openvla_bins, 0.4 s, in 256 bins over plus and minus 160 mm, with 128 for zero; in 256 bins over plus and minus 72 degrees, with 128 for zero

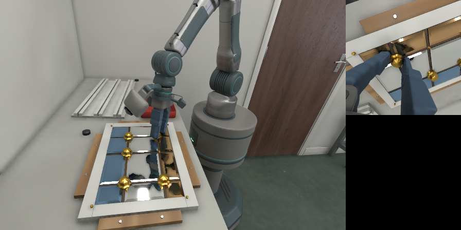R -62 69 641, -17 93 31, -42 22 -88, 33. Base. Camera 405, 8 -88 -48

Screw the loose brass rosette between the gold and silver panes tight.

137 128 128 135 56 89 94 128 128 128
